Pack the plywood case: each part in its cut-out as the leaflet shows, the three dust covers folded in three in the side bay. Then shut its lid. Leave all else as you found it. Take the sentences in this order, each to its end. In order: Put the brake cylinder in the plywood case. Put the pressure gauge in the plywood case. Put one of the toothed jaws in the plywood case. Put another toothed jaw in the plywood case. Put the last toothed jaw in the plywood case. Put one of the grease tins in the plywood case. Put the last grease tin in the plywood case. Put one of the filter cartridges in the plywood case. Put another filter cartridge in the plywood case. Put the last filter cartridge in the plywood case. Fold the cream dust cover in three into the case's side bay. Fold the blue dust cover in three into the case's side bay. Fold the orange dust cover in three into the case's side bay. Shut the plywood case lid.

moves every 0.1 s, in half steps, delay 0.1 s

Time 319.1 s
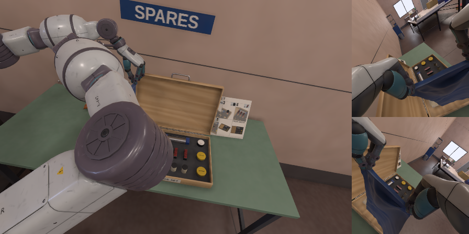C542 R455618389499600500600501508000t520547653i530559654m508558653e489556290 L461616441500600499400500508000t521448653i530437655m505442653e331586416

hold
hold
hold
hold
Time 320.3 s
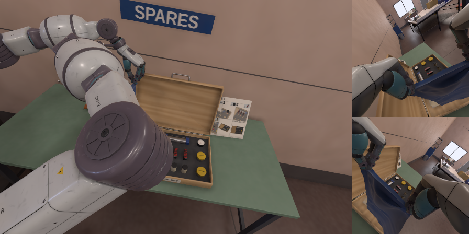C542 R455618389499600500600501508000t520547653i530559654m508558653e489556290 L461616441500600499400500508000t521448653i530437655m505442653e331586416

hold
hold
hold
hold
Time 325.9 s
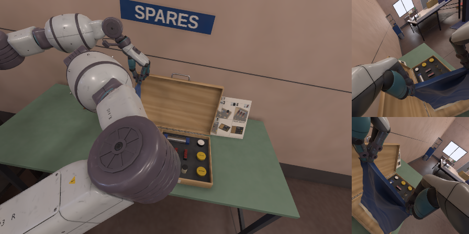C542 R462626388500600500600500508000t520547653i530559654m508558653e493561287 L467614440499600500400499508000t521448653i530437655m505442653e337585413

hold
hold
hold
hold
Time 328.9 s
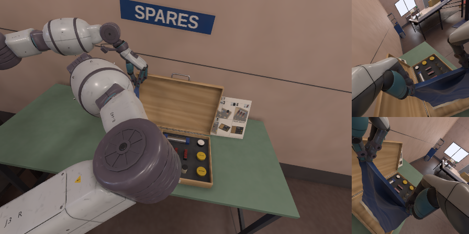C542 R462633389500600500599500511000t520547653i530559654m508558653e494564289 L464620441500600500400500504000t521448653i530437655m505442653e333587415

R500546503500494500500e508520506 L480540503500494500500
R512542501e510520500 L499536502
R523536499 L520532500
R532536496 L531534498
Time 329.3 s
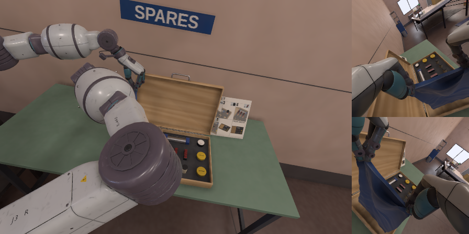C542 R463642390500600500599500514000t520547653i530559654m508558653e496568289 L463629441501600500400501501000t521448653i530437655m505442653e329590417

R535536496 L535534496
R538540495 L539538494
R541544495500502500500 L544542494
R545546493e518524481 L548546495503502500500e547520492
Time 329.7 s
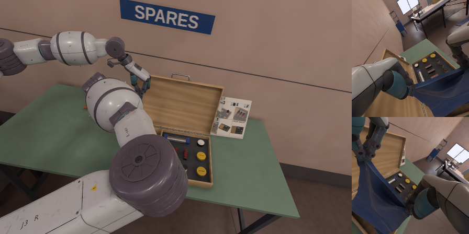C542 R471650389500600499599500514000t520547653i530559654m508558653e500574287 L471637440500600500400500501000t521448653i530437655m505442653e337595416

R546546494e516522482 L551546495e548520488
R546548494500502500500e515524483 L552544493501502498500e549522486
R545548493e516526485 L551548495e548528488
R546548494501502498500e515526483 L550548496e551526485
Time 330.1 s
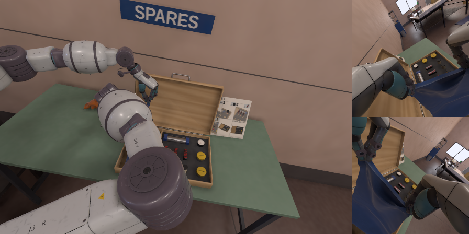C542 R479659388500600499599500513000t520547653i530559654m508558653e502577284 L481646439500600500400500503000t521448653i530437655m505442653e345598414

R546546494e515526483 L549546494501502498500e552524483
R545548493500502500500e515526483 L549546494
R546548494e513526485 L551546495
R546548494500502500500e512526487 L551546495502502501500
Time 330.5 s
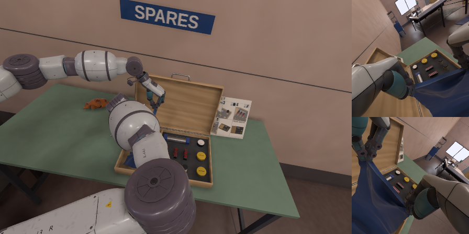C542 R489669386500600499599500512000t520547653i530559654m508558653e505582282 L491655438501600500400501504000t521448653i530437655m505442653e356604411

R542544496e511526488 L546542494
R528530495e507514490 L530528497
L510510500
L499494502502500497500
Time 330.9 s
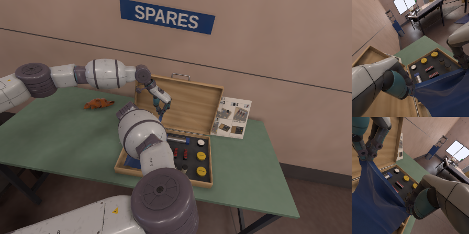C542 R496677386499600499599501511000t520547653i530559654m508558653e507587280 L500663438500600500400500505000t521448653i530437655m505442653e367610406

hold
hold
hold
hold
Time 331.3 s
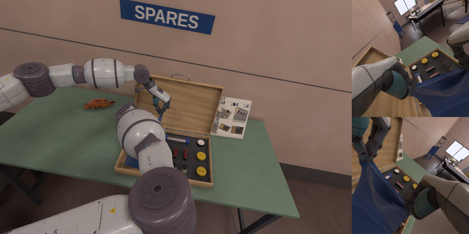C542 R496676386500600499599500511000t520547653i530559654m508558653e507587279 L499663438501600501400501505000t521448653i530437655m505442653e366610406

hold
hold
hold
hold
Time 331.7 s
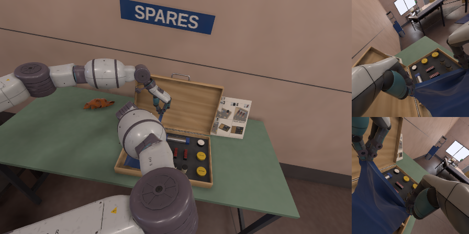C542 R496676386500600499599500511000t520547653i530559654m508558653e507587279 L499663438501600501400501505000t521448653i530437655m505442653e366610406

hold
hold
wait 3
R500500500
hold
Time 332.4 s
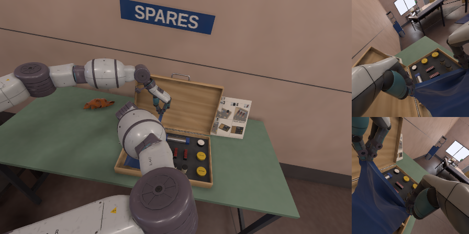C542 R496676386500600499599500511000t520547653i530559654m508558653e507587279 L499663438501600501400501505000t521448653i530437655m505442653e366610406

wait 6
R483512500503500500500 L482510502499500502500
R466522503 L464522501
R456528503 L455528504
R454528506500502500500 L455528504
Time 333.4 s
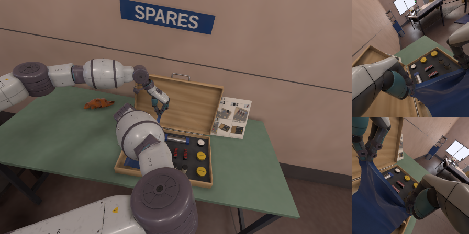C542 R493678386500600501599500511000t520547653i530558654m508558653e507588281 L496665437500600501400500505000t521448653i530437655m505442653e362610408

R451538506e490510537 L452538505
R449548505e487514545 L449550505
R446554506e488520548 L448556507
R445556507e488524548 L447554509
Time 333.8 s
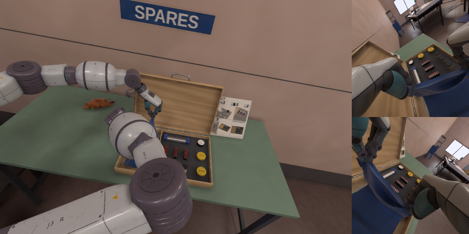C542 R482686387500600501600500510000t520547653i530558654m508558653e505591288 L486673438500600501400500505000t521448653i530437655m505442653e351613414

R444554509e484524550 L448552507
R445556505499502502500e484532550 L446560506499502502500
R445550507500502500500e482526549 L450548508
R445554507e480532552 L448554507
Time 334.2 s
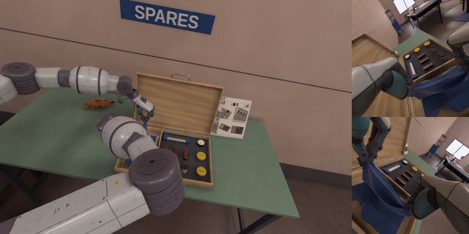C542 R471698388500600501600500509000t520547653i530558654m508558653e502596298 L475684440500600501400500505000t521448653i530437655m505442653e340618418

R445556505e478532551 L446556506e456524513
R449550505500502500500 L451550506497502500500e457520508
R468530504 L469528505
hold
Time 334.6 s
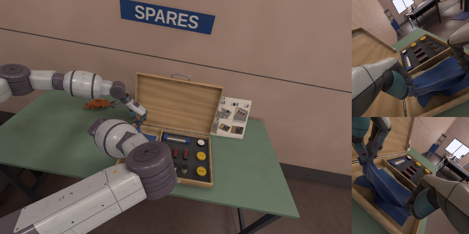C542 R459709389500600501600500509000t520547653i530558654m508558653e498602309 L464695441500600500400500506000t521448653i530437655m505442653e330623420

R501500498
hold
hold
hold
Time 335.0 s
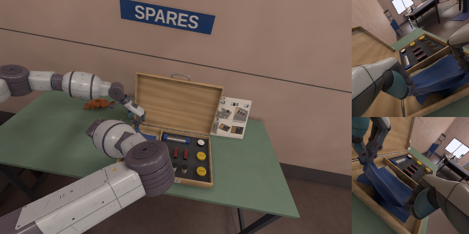C542 R458710389500600501600500508000t520547653i530558654m508558653e497603310 L463697441500600500400500507000t521448653i530437655m505442653e329624420

hold
R497498500 L499500502
hold
R500500500
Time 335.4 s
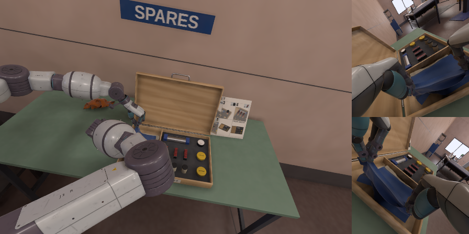C542 R457710390500600501600500508000t520547653i530558654m508558653e497603310 L462697441500600500400500507000t521448653i530437655m505442653e329624420

hold
hold
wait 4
R498510499 L500508500
R497520500498500499500 L500516500
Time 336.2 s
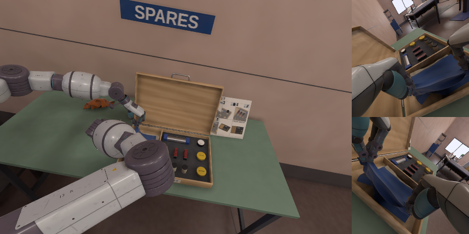C542 R458711390500600501600500508000t520547653i530558654m508558653e497604310 L462697441500600500400500507000t521448653i530437655m505442653e329624420

R497524500 L500522500
R499520502 L503520502501502498500
R503518500 L510522500
R508518499500502500500 L520526497500502500500
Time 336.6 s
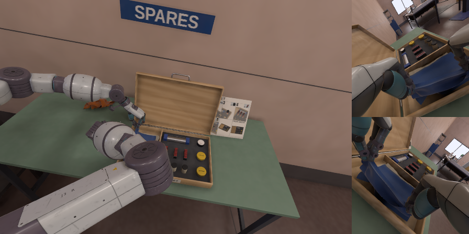C542 R457715390501600500600500508000t520547653i530558654m508558653e496606312 L463701441500600500400500508000t521448653i530437655m505442653e329626420

R517516497 L531530495502504501500
R522516496 L541532495
R525512496500502500500e507500490 L544534494500504500500e551520485
R522510496 L544532494
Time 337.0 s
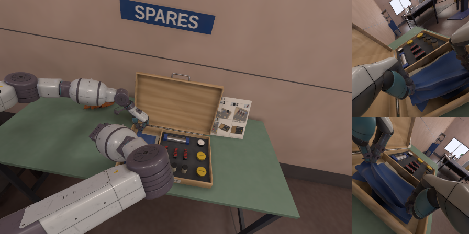C542 R461718389500600500600500507000t520547653i530558654m508558653e497608311 L470708440500600500400500510000t521448653i530437655m505442653e336631418

R518508498500502500500 L538528495503502500500
R516508499 L535526496503502500500
R514508498500502500500 L534528495
R514508498 L534528495501502498500
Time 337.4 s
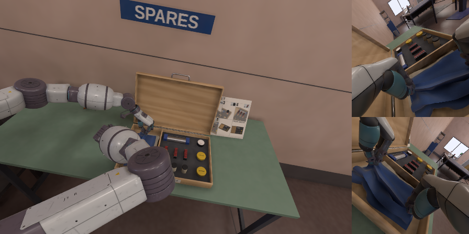C542 R465720389500600499600500506000t520547653i530559654m508558653e498609309 L479715439500600500401500512000t521448653i530437655m505442653e348637413

R514506498 L534526495
R511504498500502500500 L532524493
R507502497 L520516497
hold
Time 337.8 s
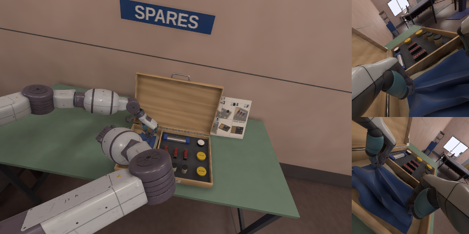C542 R467721388500600500600500505000t520547653i530559654m508558653e499610308 L485719438500600500401500513000t521448653i530437655m505442653e354640410

L499500502
hold
hold
hold
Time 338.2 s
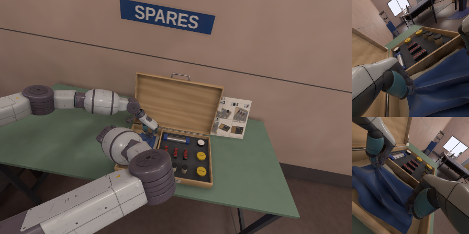C542 R467721388500600500600500505000t520547653i530559654m508558653e499610307 L485720438500600501401500512000t521448653i530437655m505442653e355641410

hold
hold
hold
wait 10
R494488501 L483476503e485478514
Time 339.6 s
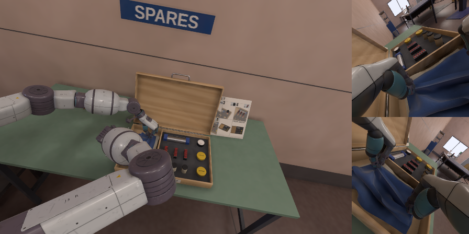C542 R467721388500600500600500505000t520547653i530559654m508558653e499610307 L485720438500600501401500512000t521448653i530437655m505442653e355641410

R487478501503498500500 L468452507499500502500e464462523
R480470503 L457438508e451458526
R479476502500498500500 L455448504e451468524
R476476505 L455452507498498499500e448468524
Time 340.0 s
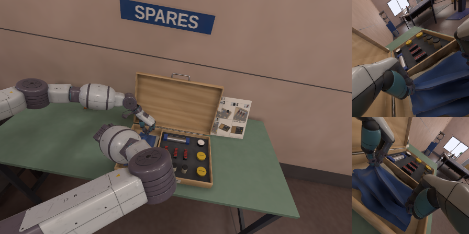C542 R465717389500600501600500506000t520547653i530559654m508558653e499608307 L478711439500600500401500512000t521448653i530437655m505442653e349635413

R473482503 L454462506
R465484504 L447466509500498500500
R456484506498498499500e485492524 L440468508500496500500
R449486505e481490530 L433472508
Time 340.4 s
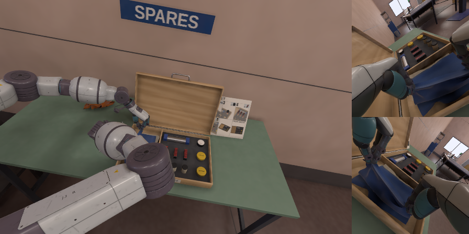C542 R458713389500600501600500506000t520547653i530559654m508558653e497606310 L468702440500600501401500511000t521448653i530437655m505442653e336629418

R448488507500498500500e478492531 L434476509499496502500
R456490506499498502500 L445482507
R473494503 L461486506497498500500
R490504500 L477504501
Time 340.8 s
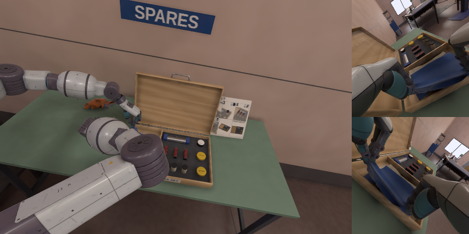C542 R448710391500600500600500508000t520547653i530558654m508558653e493604316 L455698442500600501400500508000t521448653i530437655m505442653e323624421

R504506501 L493508503
R513510499 L506518499
R518514496 L510524500
R512510497 L508518499
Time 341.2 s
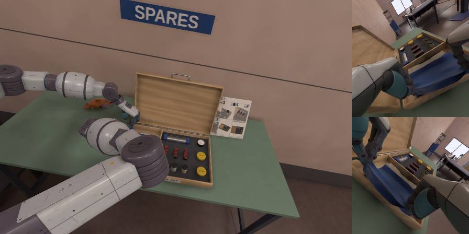C542 R449712390500600500600500508000t520547653i530558654m508558653e493605316 L454700442500600499400500508000t521448653i530437655m505442653e320625421

hold
R499500502 L500500500
hold
hold
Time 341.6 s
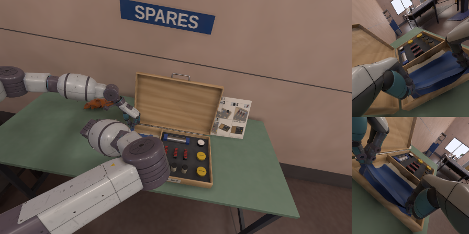C542 R450713390500600500600500508000t520547653i530558654m508558653e494606315 L454702442500600500400500508000t521448653i530437655m505442653e321627421

hold
hold
R501500498 L501498498
hold
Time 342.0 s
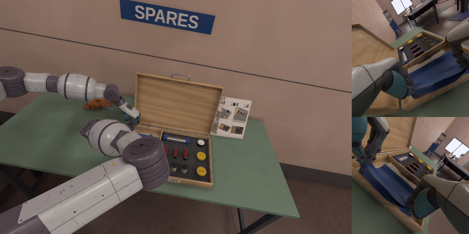C542 R451713390500600500600500508000t520547653i530558654m508558653e494606315 L455702442500600500400500508000t521448653i530437655m505442653e321627421

hold
hold
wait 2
R510502500501500498500 L516506499
R518506498 L531510498e532502496
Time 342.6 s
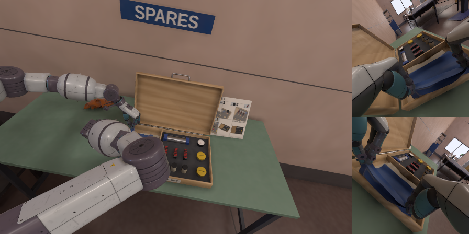C542 R451713390500600500600500508000t520547653i530558654m508558653e494606315 L455702442500600500400500508000t521448653i530437655m505442653e322627421

R524510498e508498489 L541516495502502501500e544504494
R527510497 L544518494e543510492
R526508499 L545522496500502500500e548516488
R522514496 L546528494500502500500
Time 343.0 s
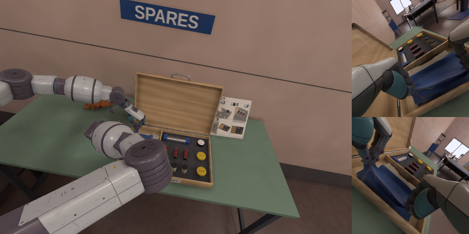C542 R456715390500600500600500508000t520547653i530558654m508558653e496606312 L465706441499600500400500509000t521448653i530437655m505442653e332629419

R521516498500502500500 L547532492501502498500
R521516498 L546532494501502498500
R520514497500502500500 L541532495
R517512497500502500500 L535528496503502500500
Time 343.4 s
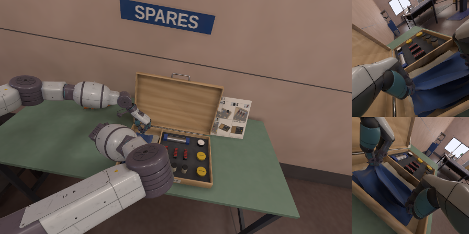C542 R460718389500600500600500507000t520547653i530559654m508558653e497608311 L473712440500600499401500511000t521448653i530437655m505442653e341634416

R514510498 L529526494
R511510498501502498500 L526522494500502500500
R508508499 L524522495500502500500
R508508499500502500500 L520522497e524510488
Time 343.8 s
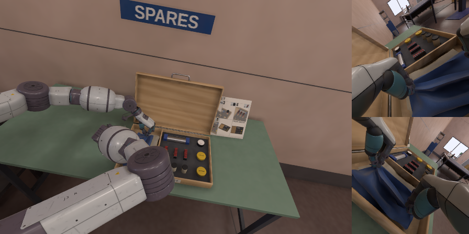C542 R463720389501600500600499506000t520547653i530559654m508558653e498610310 L480718438499600500401499512000t521448653i530437655m505442653e350639412

Le512502494
L504502501501500498500
hold
hold
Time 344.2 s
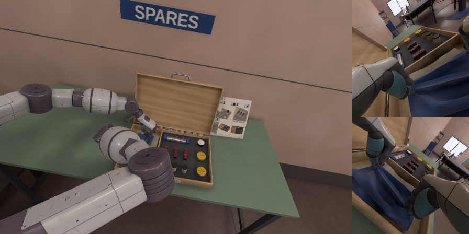C542 R464721389501600500600499505000t520547653i530559654m508558653e498610309 L481720438500600500401500513000t521448653i530437655m505442653e352640411

hold
L500500500
hold
R498504499 L500502500
R498508499 L500506500
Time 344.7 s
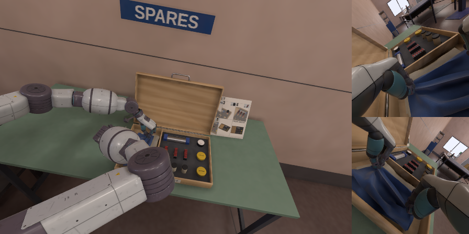C542 R464721389501600500600499505000t520547653i530559654m508558653e498610309 L481719438500600500401500513000t521448653i530437655m505442653e352640411

R500512500 L500510500
R502512501 L502510501
R500508500e498500503 L500508500
R500504500e498496503 L500506500
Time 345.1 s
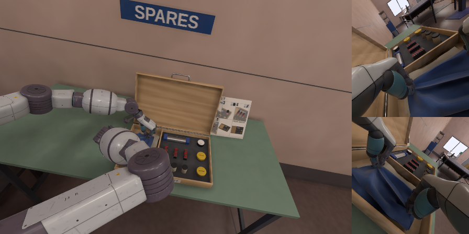C542 R464723389500600500600499505000t520547653i530559654m508558653e498611310 L481721438500600500401500513000t521448653i530437655m505442653e352641411

Rt506537483
hold
hold
hold
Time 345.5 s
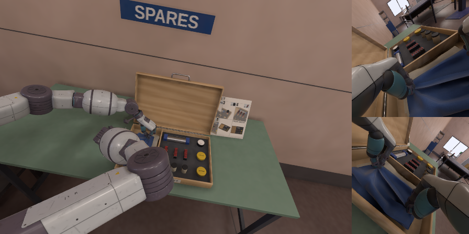C542 R464723389500600500600499505000t520548653i530559654m508558653e498611310 L481722438500600500401500513000t521448653i530437655m505442653e352641411

hold
Rt505532486i498482491m499493495 Lt504466484i498521490m502507496
Rt503512495i500501499m499508500 Lt502486493i499506497m501495499
Rt501485501i501524502m499524502 Lt500510500i500489500m499481503
Rt502474502i500527502m499529504 Lt500520501i498484499m499483502
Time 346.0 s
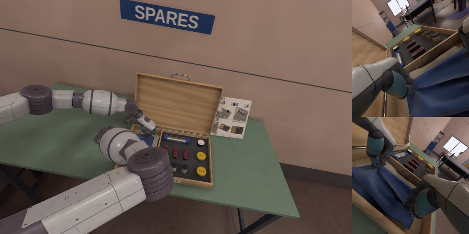C542 R464723389501600500600499505000t520551651i531562654m507561652e498611310 L481722438500600500401500513000t521445652i531434656m506441652e352641411

Ri500522501m499519501 Li500485501m500489501
Rt500486500i499514499m499513499 Lt500511501i499491500m500491500
hold
Rm500505500 Lm500494501
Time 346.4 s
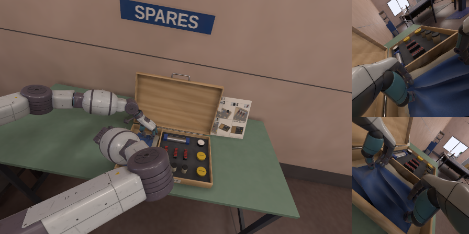C542 R464723389501600500600499505043t521526653i530590655m506590654e498611310 L481722438500600500401500513023t521464653i530420655m506421654e352641411

hold
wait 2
R503500500 L503500500
R506500499 L506500499
R508500499 L506500499
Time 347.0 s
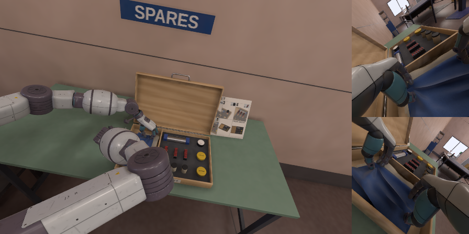C542 R464723389501600500600499505045t521525653i530591655m506591654e498611310 L482722438500600500401500512025t521465653i529420655m506419654e353641410

R507500500 L506500499
R507500500 L506500499
R507500500 L506500499
R507500500 L504500501
